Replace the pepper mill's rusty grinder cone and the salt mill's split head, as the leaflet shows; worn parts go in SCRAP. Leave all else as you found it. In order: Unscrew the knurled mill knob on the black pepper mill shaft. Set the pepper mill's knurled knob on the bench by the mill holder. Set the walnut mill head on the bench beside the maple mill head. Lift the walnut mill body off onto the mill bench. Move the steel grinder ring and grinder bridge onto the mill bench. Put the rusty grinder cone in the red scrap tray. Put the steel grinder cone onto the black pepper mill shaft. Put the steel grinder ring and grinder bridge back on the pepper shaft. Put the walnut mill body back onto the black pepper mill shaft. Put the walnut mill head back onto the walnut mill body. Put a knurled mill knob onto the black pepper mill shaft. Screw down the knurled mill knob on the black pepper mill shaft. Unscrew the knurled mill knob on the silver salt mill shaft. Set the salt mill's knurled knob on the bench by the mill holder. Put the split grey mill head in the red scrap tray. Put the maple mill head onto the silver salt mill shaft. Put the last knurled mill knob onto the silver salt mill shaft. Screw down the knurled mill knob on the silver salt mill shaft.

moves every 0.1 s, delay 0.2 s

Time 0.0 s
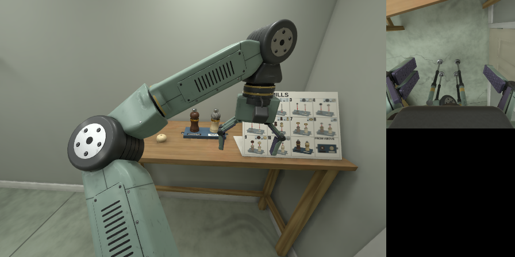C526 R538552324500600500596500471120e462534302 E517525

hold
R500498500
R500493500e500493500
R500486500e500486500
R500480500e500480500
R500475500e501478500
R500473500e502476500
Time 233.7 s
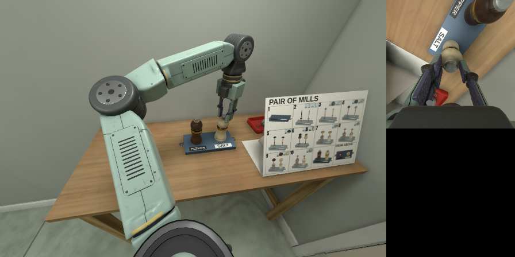C542 R535580362500600500426500568034e459539316 E491541

R500500500500443500500e501499500
R500500500500444500500e500500500
R499500500499444500500e500499500
R500500500499443500500e500503502
R500500500500444500500e501500500
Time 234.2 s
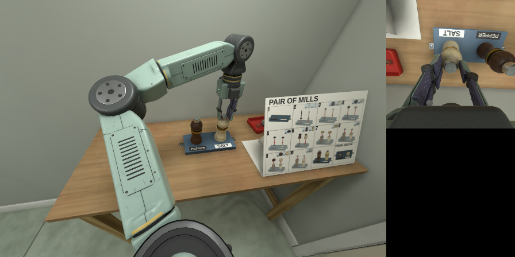C542 R535580362500600500405500470034e459539316 E491541

R500500500500444501500e500502501
R500500500500444501500e501498499
R500500500500448500500
R500500500500467500500
hold
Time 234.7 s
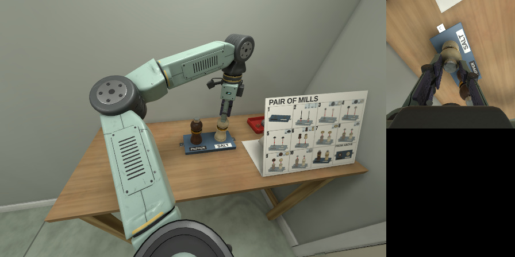C542 R535580362500600500477500403034e459539317 E491541

hold
R500500500500500500482
hold
hold
hold
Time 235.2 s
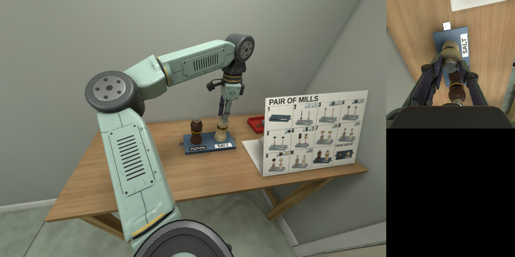C542 R535580362500600500497500400033e460536315 E491541

hold
hold
hold
hold
hold
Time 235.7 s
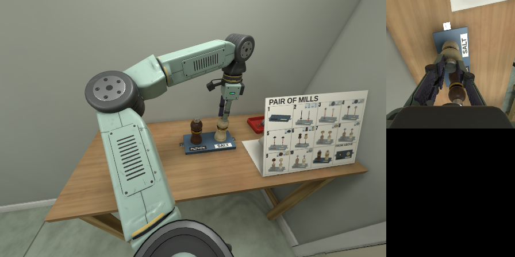C542 R535580362500600500497500400024e460536315 E491541

hold
R500500500500523500490
R500500500500547500500
R500500500500556500500
R500500500500556500500
R500500500500556499500e500521511
R500500500500557499500
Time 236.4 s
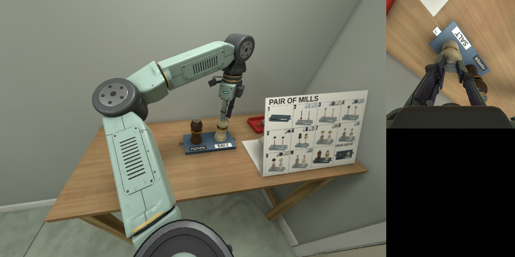C542 R535580362500600500438500422024e459541318 E491541

R500500500500557500500e501509505
R500500500500556500500e500502501
R500500500500556500500e500502501
R500500500500556500500e500499499
R500500500500556500500
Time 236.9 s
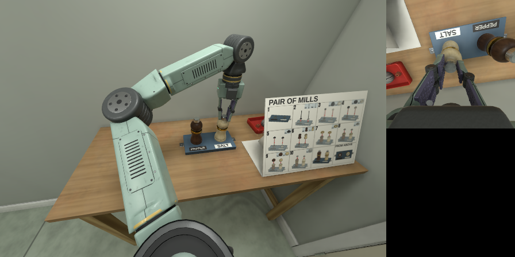C542 R535580362500600500401500515024e459548321 E491541

R500500500500557500500e499499499
R500500500500557500500e500499500
R500500500500557500500e499498499
R500500500500557500500e500500500
R500500500500556500500e500502501
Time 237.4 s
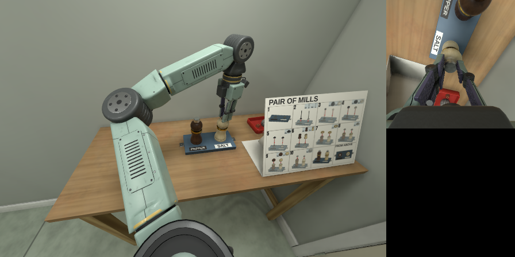C542 R535580362500600500464500593024e459548321 E491541

R500500500500556500500e500499499
R500500500500555500500
R500500499500556500500e500498499
R500500500499557500500
R500500499500556500500e500499500
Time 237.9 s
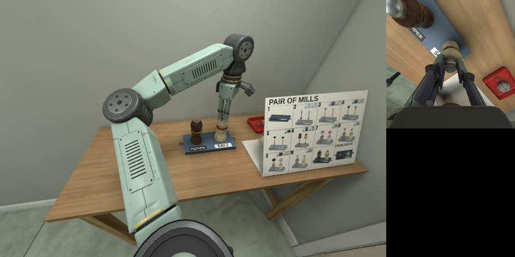C542 R535580362500600500562500579024e460549321 E491541

R500500499500557500500e500498499
R500500500500557500500e500500500
R500500500500556500500e500499500
R500500500500556500500
R500501500500555500500
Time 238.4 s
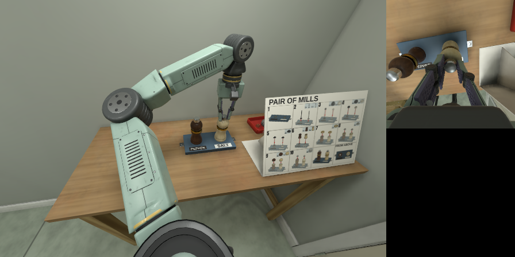C542 R535580362500600500599500487024e459548321 E491541

R500501500500534501500
R500500500500513500500
hold
hold
R500500500500501500516
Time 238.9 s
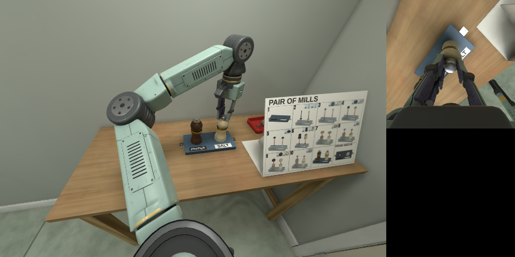C542 R535580362500600500574500433024e460552323 E491541

hold
hold
hold
hold
hold
R500498500
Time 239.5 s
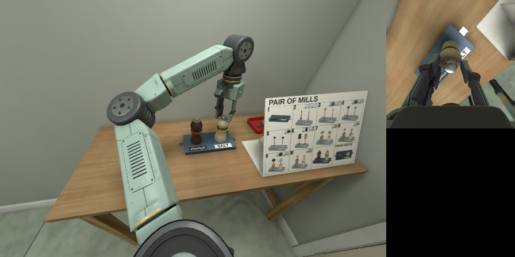C542 R535580362500600500573500432040e460552323 E491541

R500488499
R499475497
R496466487
R493464476
R490466468e489480484
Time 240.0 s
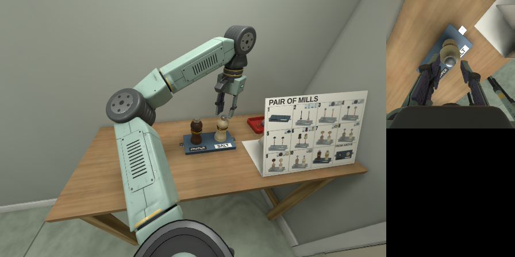C542 R534573361500600500573500432040e461549322 E491541

R489471466
R490478470
R493484477e491488488
R496492487e495492492
Re499497497
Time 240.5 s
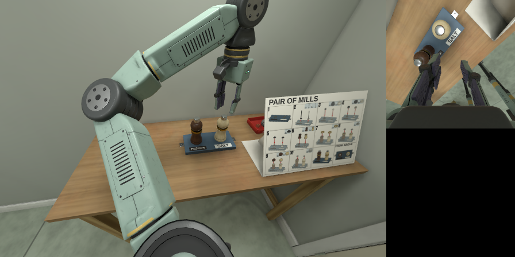C542 R529558345500600501573500432040e456540315 E491541

hold
hold
hold
hold
hold
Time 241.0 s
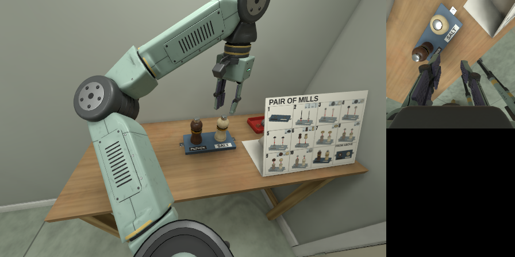C542 R529556343500600500573500432040e455538313 E491541

hold
hold
hold
hold
hold
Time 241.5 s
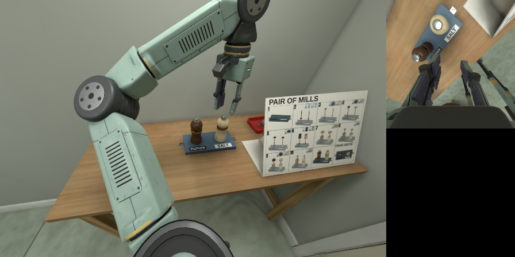C542 R529556343500600500573500432040e455538313 E491541

done
